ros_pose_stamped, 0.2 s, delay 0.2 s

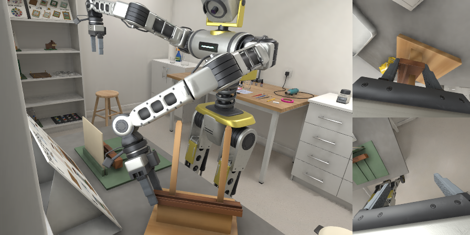R 421 -476 389, 0 0 -100, 0 -100 0, 110. L 507 307 92, -20 49 -85, -65 -71 -26, 56. Base. Camera 774 778 525, -53 -77 -35, -84 54 5
right_pose: {position: {x: 0.4213, y: -0.4759, z: 0.3893}, orientation: {x: -1.000, y: 0.000, z: 0.000, w: 0.000}}
right_gripper: {position: 0.1100}
left_pose: {position: {x: 0.5067, y: 0.3068, z: 0.0915}, orientation: {x: -0.908, y: 0.318, z: 0.181, w: 0.205}}
left_gripper: {position: 0.0565}
base: {forward: 0.0000, left: 0.0000, turn_left: 0.000}

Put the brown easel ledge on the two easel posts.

right_pose: {position: {x: 0.4218, y: -0.4757, z: 0.3892}, orientation: {x: -1.000, y: -0.001, z: 0.000, w: 0.000}}
left_pose: {position: {x: 0.5065, y: 0.3078, z: 0.0905}, orientation: {x: -0.908, y: 0.318, z: 0.181, w: 0.205}}
left_gripper: {position: 0.0797}
